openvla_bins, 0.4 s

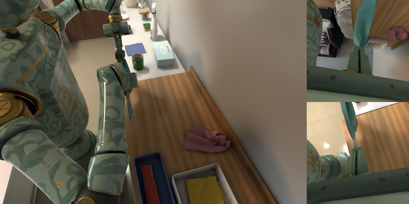R -108 -67 666, -1 -4 100, 99 -16 0, 2. L -158 -242 817, 14 99 8, 99 -14 1, 2. Base. Camera 767, -1 -64 -77

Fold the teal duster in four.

128 128 128 128 128 128 0 127 125 131 128 128 128 0 128 128 128
